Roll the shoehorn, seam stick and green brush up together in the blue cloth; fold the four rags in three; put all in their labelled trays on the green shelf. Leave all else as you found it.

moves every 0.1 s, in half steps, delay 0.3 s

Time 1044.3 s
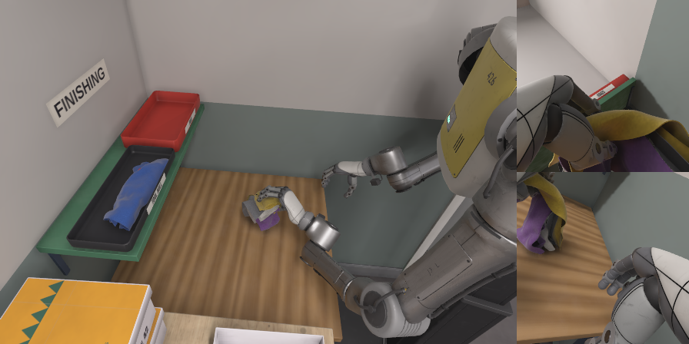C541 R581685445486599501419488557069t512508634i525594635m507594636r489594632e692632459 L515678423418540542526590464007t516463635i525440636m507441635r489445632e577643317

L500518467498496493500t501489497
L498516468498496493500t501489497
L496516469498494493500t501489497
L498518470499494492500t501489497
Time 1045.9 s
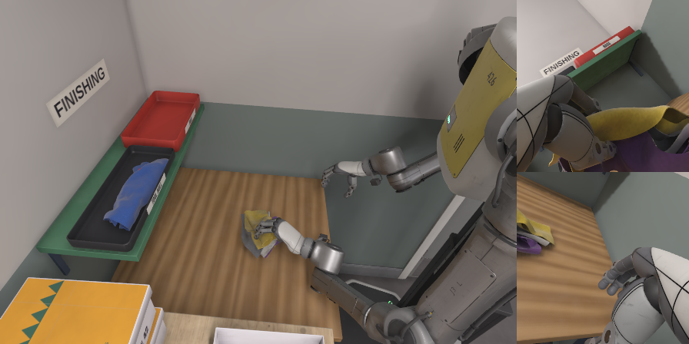C541 R581685445486599501419488557069t512508634i525594635m507594636r489594632e692632459 L513695400426560530552580470007t516463635i525440636m507441635r489445632e586644305

L500518484508494486500t501489497
L501518483508494486500t501489497
L500512487506494492500t501489497
Lt501489497
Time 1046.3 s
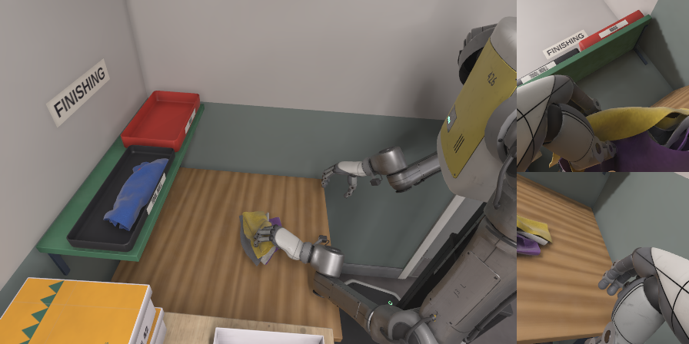C541 R581685445486599501419488557069t512508634i525594635m507594636r489594632e692632459 L512699396430565531561576478007t516463635i525440636m507441635r489445632e588644304

Lt501489497
Lt501489497
Lt501489497
Lt501489497
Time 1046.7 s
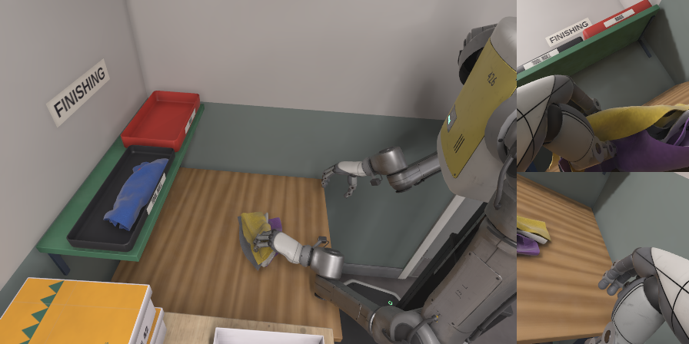C541 R581685445486599501419488557069t512508634i525594635m507594636r489594632e692632459 L512702395433567531565574482007t516463635i525440636m507441635r489445632e589644304

Lt501489497
L501500498501500498500t501489497
L501502496507500495500t501489497
L499506492513498493500t501489497
L496510489517496491500t501489497
L496510489519496489500t501489497
L498506493513496493500t501489497
Lt501489497
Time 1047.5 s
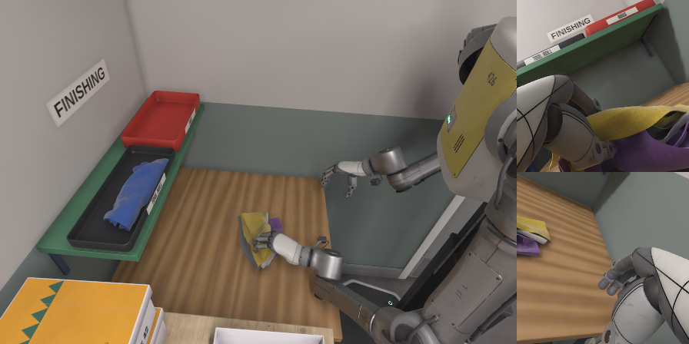C541 R581685445486599501419488557069t512508634i525594635m507594636r489594632e692632459 L512702394435568534568572486007t516463635i525440636m507441635r489445632e589644303

L501500498501500498500t501489497
Lt501489497
Lt501489497
Lt501489497
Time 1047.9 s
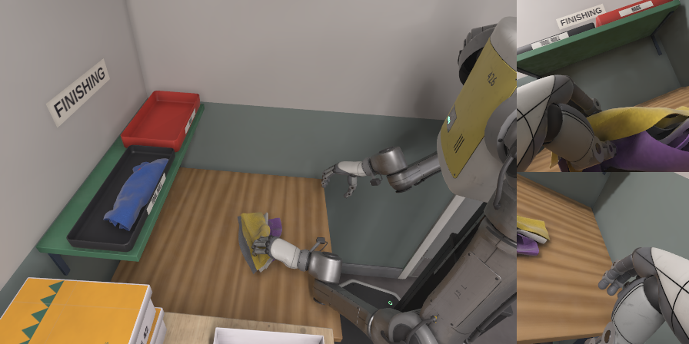C541 R581685445486599501419488557069t512508634i525594635m507594636r489594632e692632459 L511704393437567539571570494007t516463635i525440636m507441635r489445632e588644303

Lt501489497
Lt501489497
Lt501489497
L500498500t501490498i499505499r500501499
L499496502t501493499i499502499m499500500r500497499
L498496503t500498499i499497499m500496500r500491500
L498496503t501496499i499500499m500499500r500495499
L496496502t500499499i500497500m500497500r500494499
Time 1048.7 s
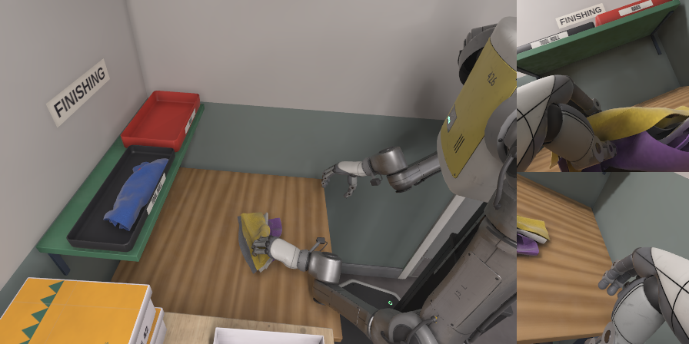C541 R581685445486599501419488557069t512508634i525594635m507594636r489594632e692632459 L511704393438568539572569494007t516464635i525440636m507441635r489444632e588644303

L497496500t500499499r500498500
L499494502t500502500i500495500m500495500r500495500
L499494502t500501500i500499500m500499500r500499500
Lt499504500i500497500m500497500r500497500
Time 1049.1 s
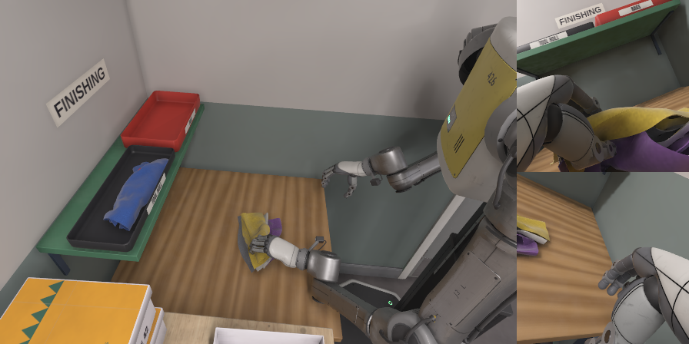C541 R581685445486599501419488557069t512508634i525594635m507594636r489594632e692632459 L510704394438568539572569494010t516463635i525437636m506437636r489437631e588644303

L500496500t500501500i500501500m500501500r500499500
L501494498t500503500i500497500m500497500r500496500
L501494498t500499500i500499500m500499500r500499500
L501494498t500503500i500496500m500496500r500497500
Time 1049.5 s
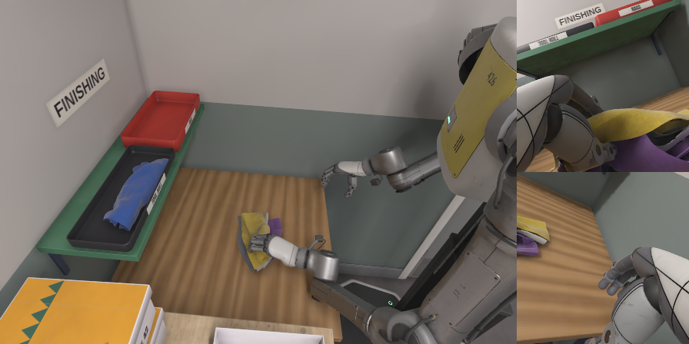C541 R581685445486599501419488557069t512508634i525594635m507594636r489594632e692632459 L510703394438568539572569494016t516466634i525433636m506433635r489433631e587644304

L501494498500498500500t500499500i500500499m500500499r500501500
L502494497498498499500t500503500i500497500m500497500r500497500
L504494498t500500499i500500501m500499500r500499500
L505494497498498499500t499504499i500496500m500496500r500496500
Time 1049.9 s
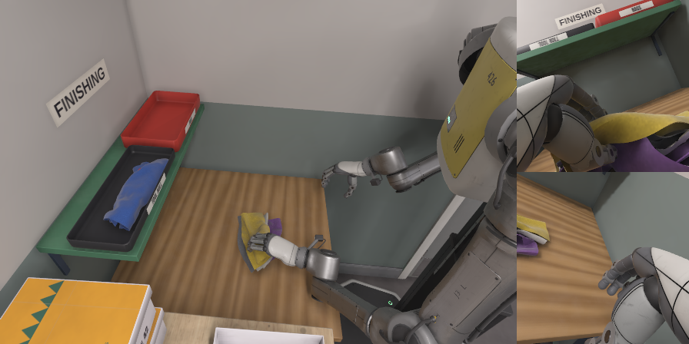C541 R581685445486599501419488557069t512508634i525594635m507594636r489594632e692632459 L510702394438568539572569494021t516468634i525431636m506431635r489431631e588644303

L504492495500498497500t500501500i500500499m500499500r499500500
L504494495498498496500t499503500i500497499m500497500r500497500
L507496495t500501500i500498500m500499500r500498500
L508496496497498498500t499504500i500495500m500496500r500495500
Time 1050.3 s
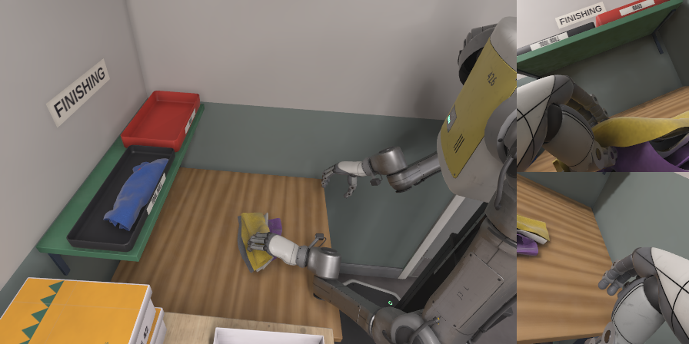C541 R581685445486599501419488557069t512508634i525594635m507594636r489594632e692632459 L510701393438569538573568494024t515469634i525430636m506429635r489429631e589644303

L508496493497496498500t500501500i500499500m500499500r500499500
L512496491495496496500t499504500i500496500m500496500r500496500
L515496491495496496500t500501500i500499500m500499500r500499500
L517498491495496496500t499504500i500496500m500496500r500496500
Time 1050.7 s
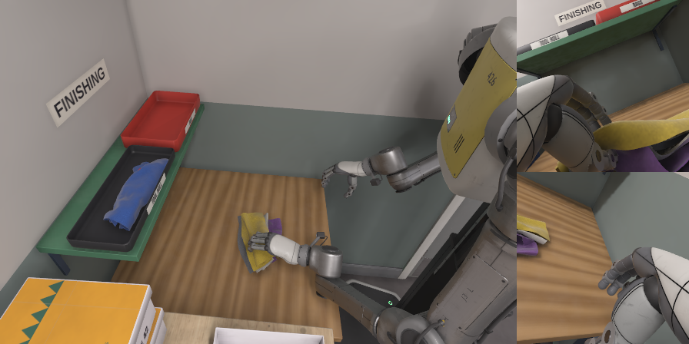C541 R581685445486599501419488557069t512508634i525594635m507594636r489594632e692632459 L511701392440571535575566494031t515473634i525425635m506425635r489425631e591644302

L519498489495496496500t500501500i500499500m500499500r500499500
L519498489495496496500t499504500i500496500m500496500r500496500
L521498489495496496500t499506500i500494500m500494500r500494500
L523498490495496496500t498509500i500491500m500491500r500491500
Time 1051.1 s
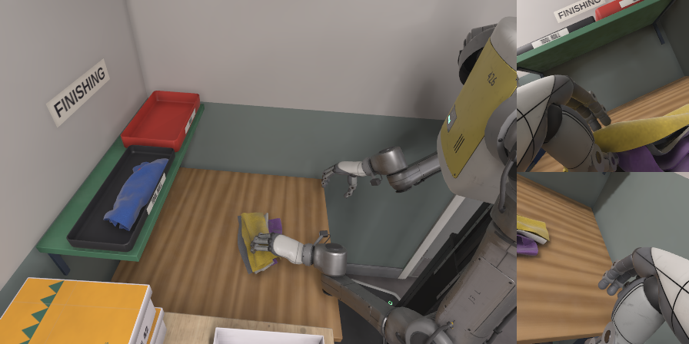C541 R581685445486599501419488557069t512508634i525594635m507594636r489594632e692632459 L514701390441574531577564494037t514476634i525422635m506422635r489422631e596645302

L524498489495496496500t499508500i500492500m500492500r500492500
L524498489495496496500
L524500489494496495500
L527500488494496495500e537500501
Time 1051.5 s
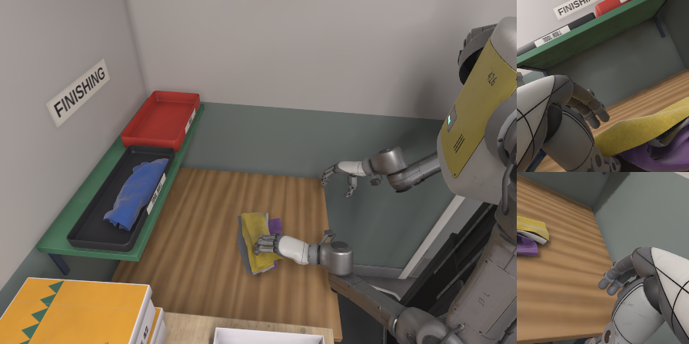C541 R581685445486599501419488557069t512508634i525594635m507594636r489594632e692632459 L518701388442577527579561494053t513483634i525415635m506414635r488414631e602645301

L530500488495496496500e538498500
L531500486495496496500
L531500486494496498500
L523500490
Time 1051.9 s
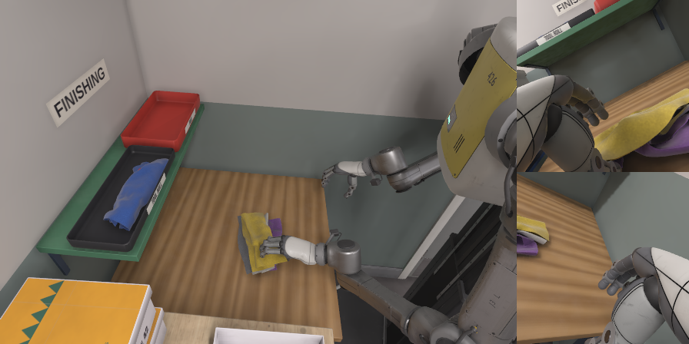C541 R581685445486599501419488557069t512508634i525594635m507594636r489594632e692632459 L523701386444580522581558494059t512487634i525411635m507411635r488411631e608645301

L512500494498500499500
hold
L500500500
hold
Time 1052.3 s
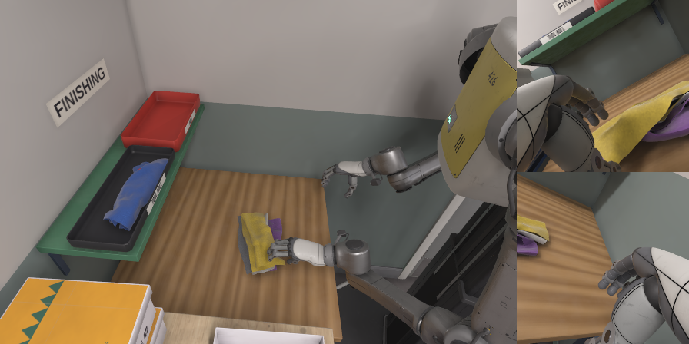C541 R581685445486599501419488557069t512508634i525594635m507594636r489594632e692632459 L529701383445582518582557494059t512487634i525411635m507411635r488411631e615644300

hold
hold
L500498500
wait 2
R476502491503492502500t500501500i500499500m500499500e477508513 L507498498498498499500t500498500i500501500m500501500r500501500
R454506484503486505500t501505501i500496500m500496500r500496500e458516518 L514496496498498496500t501495500i500504500m500504500r500504500
R442508483504484508500i500495500m500495500r500493500 L518496494498498496500t501494500i500505500m500505500r500508500
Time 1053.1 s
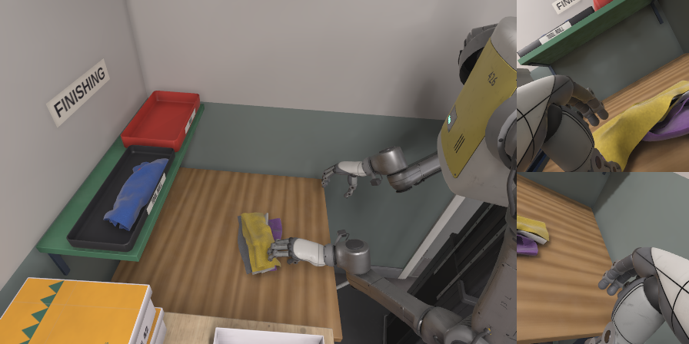C541 R581685445486599501419488557069t512508634i525594635m507594636r489594632e692632459 L529701384446582518582556493059t512487634i525411635m507411635r488411631e615644300

R445508482504484508500t501505500i500495500m500495500r500495500 L518496494497498495500i500505500m500505500r500505500
R445506482504482508500t501503500i500495500m500495500r500495500 L518496494497498495500t501496500i500505500m500505500r500505500
R448506482504482508500t501503500i500495500m500495500r500496500 L518496494t501497500i500504500m500505500r500504500
R451508484504482508500t500501500i500499500m500499500 L519496495497498498500t499500500i500500501m500501500
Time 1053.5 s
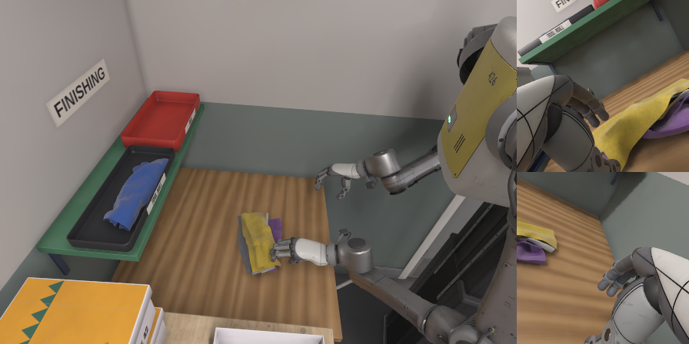C541 R574686442482598502415484550062t512512634i525590635m507590636r489591632e685635462 L531701383447583517584554493052t513483634i525415635m506415635r488415631e618644300

R452510487504484508500t500505500i500497500m500498500e457508519 L518496494497498495500t500495499i500502500m500501500
R453510488504484508500t500501500i500499500e457508522 L517496495497498495500t500499500i500501500m500501500
R455508490502484507500t500503500i500497500m500497500r500498500e461506517 L517496495497498495500t500499500i500502500m500501500
R457510489502484507500t501504500i500495500m500494500r500495500e463506511 L519496495t500496500i500504500m500502500
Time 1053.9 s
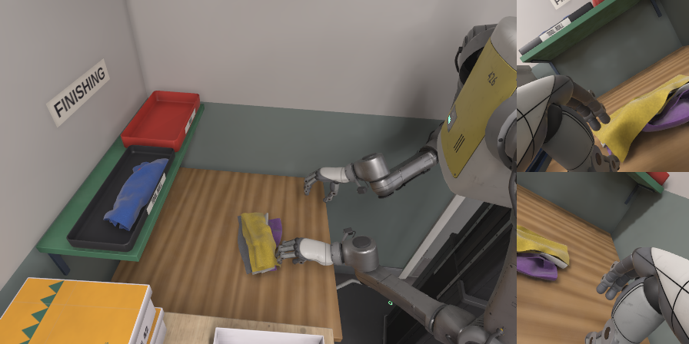C541 R562688439477597503410478538053t513516634i525585635m507585636r489585632e676638464 L535700382450585514585552493043t514479634i525419635m506420635r489421631e622643300

R457510489504486508500r500495500 L518496494497500498500t500499500i500501500m500501500
R457510489504488508500i500499500m500499500 L511496496497500498500t500501500
R458510492501490508500t500506499i500497499m500499499
R459512493501488508500t500499500i500499500m500499500
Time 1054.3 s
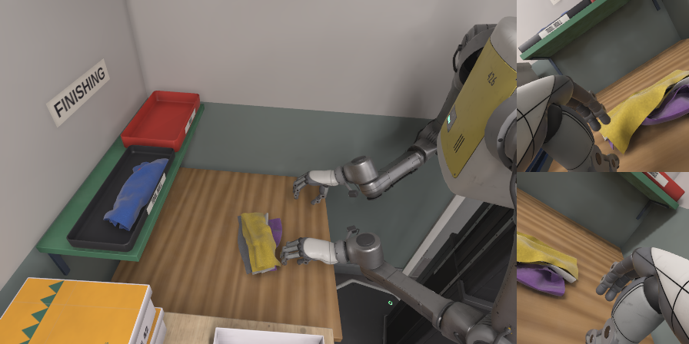C541 R552690437472596502408472527046t513519634i525582635m507582636r489583632e667639467 L538699381453587512587548493039t514477634i525421635m506421635r489421631e626643301

R462514493501488508500t500503500i500497500m500498500 L501500498
R464514494502488507500t500499500i500501500m500500501
R464514494504488508500i500501500m500501500e469504504
R465514496503490510500e470502502
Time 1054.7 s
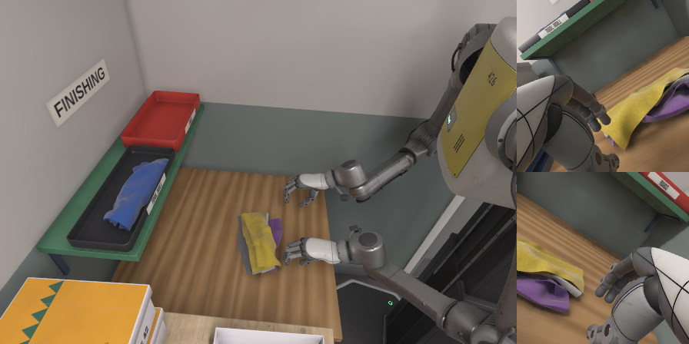C541 R542693435466594502408467519038t514524634i525578635m507579635r489580632e660641467 L540699380454588510588547493040t514477634i525421635m506422635r489421631e627642301

R470514496501490508500e477504497
R481508498
Rm500499500
hold
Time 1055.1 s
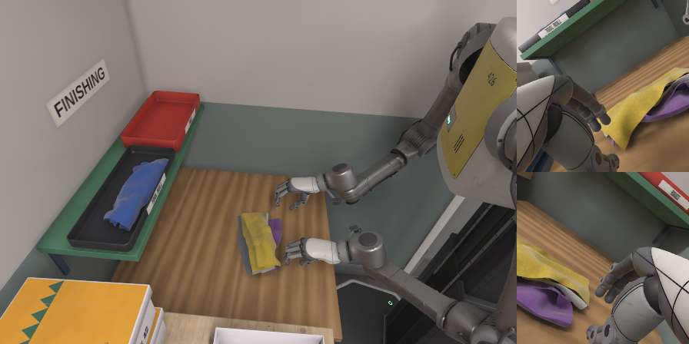C541 R535696434462592501408462511039t514523634i525578635m507579636r489579632e654642468 L540699380454588510588547493040t514477634i525421635m506422635r489421631e627642301

hold
R485500496498502496500 L488500503502500501500t500499500i500501500
R467502494495504493500 L473500505m500501500r500501500
R457502494495504491500 L467502507502500501500t500497500i500502500
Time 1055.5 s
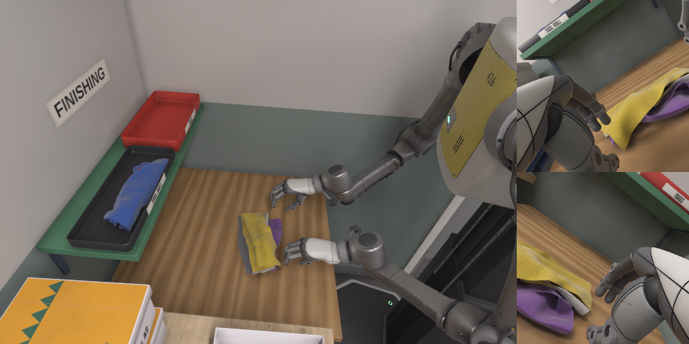C541 R532698434459591500409459508039t514523634i525579635m507579635r489579632e652642467 L540699380454588510588547493040t514477634i525421635m506422635r489421631e627642301

R461504495495504491500t500499500m500501500 L469502506502500501500t500493499i499504499m500502499r500501500
R468506495495506491500 L475504506t500500501i500501500m501500500r500501500
R475506496493506492500 L482504504500500503500t500497500i500502500m500502500r500501500
R482504496493506492500 L488504503502502504500t500502501i500499501m500501501r500501500
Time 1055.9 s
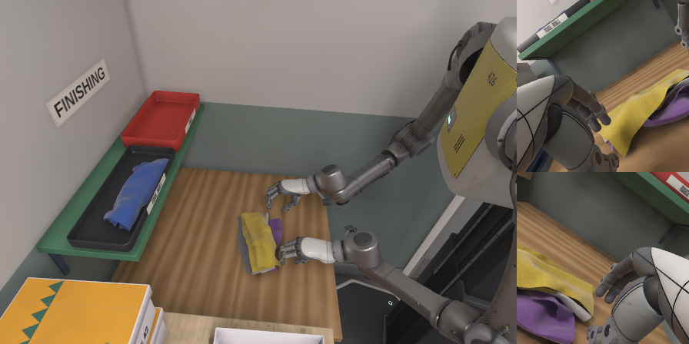C541 R526698433463593498408463511039t514523634i525579635m507578635r489579632e645642467 L535700381453588511588548493038t514476634i525423635m506422635r489422631e624643302

R488506499495506491500 L492504501t500501500
R493510499497504490500 L494508501501500498500i500499500
R497514500499500492500 L497510500
R500516500499500494500e482494506 L500512500500500497500
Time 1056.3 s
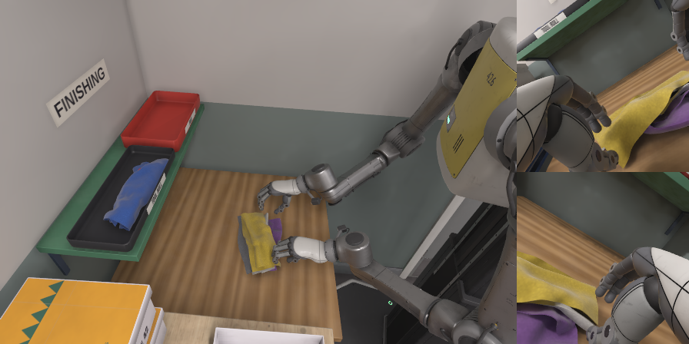C541 R521700432468595495406469516040t514522634i525579635m507579635r489579632e638642466 L531700382452587512587549493033t515473634i525425635m507424635r489423631e620644303

R500516500499500494500e483496505 L501514498500500497500
R500516500499500492500 L500516500501500496500
R501518498499500492500 L500516500501500496500t500499500i500501500r500501500
R500512497501500493500 L501512498500500497500
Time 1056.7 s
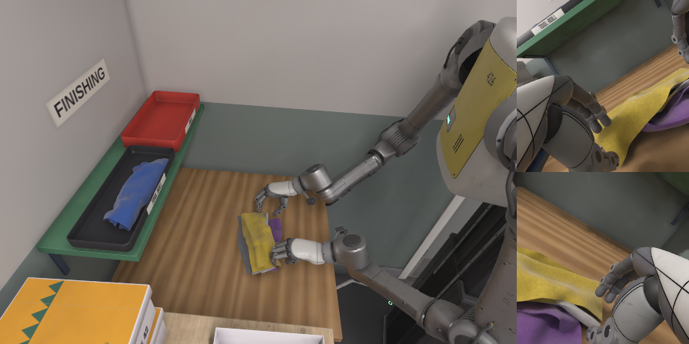C541 R519703432474596493405476518040t514522634i525579635m507579635r489579632e634642467 L530703383453587512587548493035t514475634i525424635m507424636r489423631e619645304

R500506497499500494500t500501500i500499500m500498500r500498500 L501508498500500497500t500501500i500499500m500498500r500499500
R501502498500500500500t500502500m500499500r500496500 L500502500498500496500
R504500501501500506500t500506499i500497499m500498499r500495500 L500500500499500494500m500499500
R506500499501500508500t500502500i500498500m500497500r500498500 L498500499t500503500i500497500m500498500r500497500e491500498
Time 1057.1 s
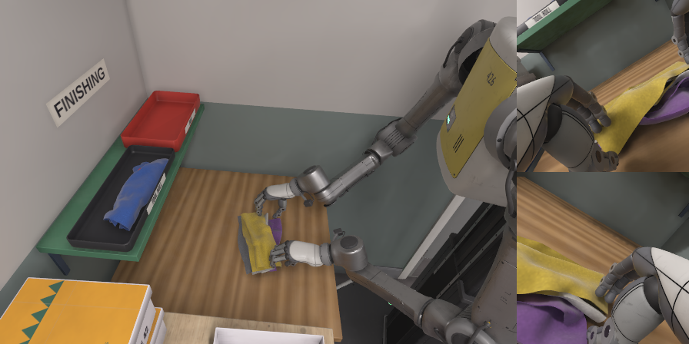C541 R519707432480598493403481518040t514522634i525579635m507579635r489579632e631641467 L529706383455588512589546493034t514474634i525424635m507424636r489424631e618645305

R506498499501500508500i500500501m500499500r500498500 L498500499501500496500t500501500i500499500m500499500r500499500e482500494
R506498499501500508500t500503500i500499500m500499500r500498500 L496500499499500494500t499503500i500496500m500497500r500497500e479502494
R507500498501500508500t500501500i500499500m500498500r500497500 L494498501t500501500i500499500m500499500r500499500e481502495
R508500499501500508500t500503501i500495500m500495500 L493498499500500497500t499504500i500496500m500496500r500496500
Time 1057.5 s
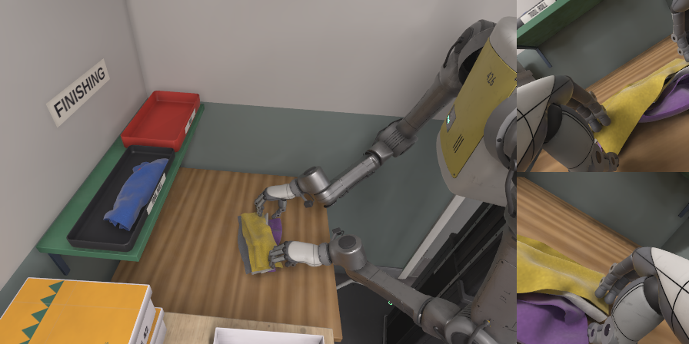C541 R519708432478597493404479518034t515526633i525576635m507577635r489575632e632642466 L529707383458590512590543493038t514476634i525422635m507422636r489422631e618645305

R508498499500500510500t500502500r500497500 L496500499499500494500t500501500i500499500m500499500r500499500
R510498500500500510500t501503500i500495500m500496500 L494500501499500494500t499504500i500497500m500496500r500496500
R511498499500500510500i500499500m500499500r500496500 L494498501t500501500i500499500m500499500r500499500
R511498499501500508500t500506499i500497499m500499500r500496500 L493498499500500497500t499504500i500496500m500496500r500496500
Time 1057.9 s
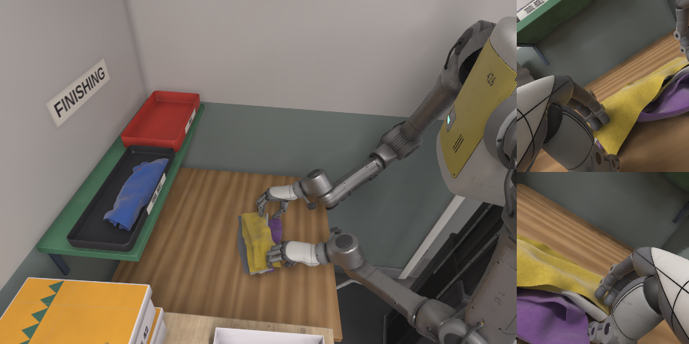C541 R520708432472596494405474518031t515527634i525575635m507574635r489572632e636643464 L528707383461591512591540493043t514479634i525420635m507420636r489419631e614645304

R510498497501500508500t500501500i500497500m500498500r500499500 L493498499499500494500t499504500i500496500m500496500r500496500
Ri500499500m499500500
R504500498t500502500i500499500m500499500r500498500
Rt500499500i500499500m500499500r500500499
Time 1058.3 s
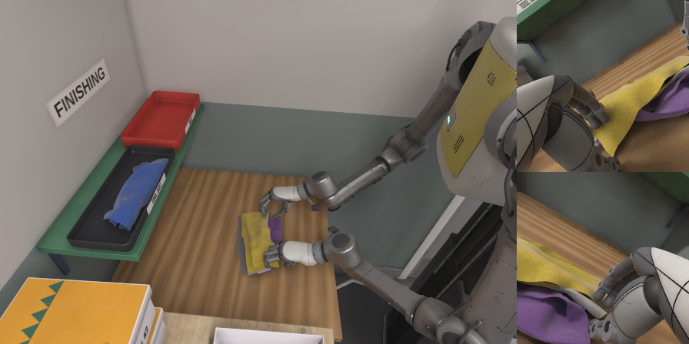C541 R522707432466594494407467518023t515531634i525570635m507571635r489568632e641644460 L527708383464592512592537493049t513482634i525417635m507417636r488416631e613645304

Ri500501500m501500500
Rt500503500i500498500m500499500r500497500
Rt501509498i500496499m500498499
Rt500499500i500500501m500499500r500502500 L503498500500500503500
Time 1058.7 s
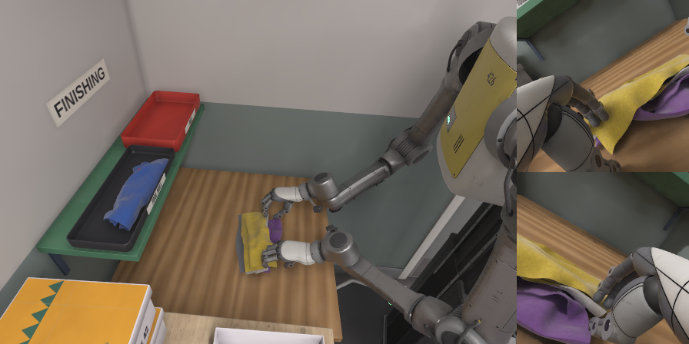C541 R523707432464593494408465518020t516532634i525568635m506569635r489567631e642645459 L526708383465593511593536493055t513485634i525414635m507413636r488413631e613646305

R503490500t499497501i500502500 L506496499501500511500
R504480501i500503501m500502501r500505500 L510492500502500520500t500499500m500501500r500501500
R506478502i500502500 L513492500503502522500
R506480499t500499500i500502500m500502500r500502500 L513492503504502524500i500501500
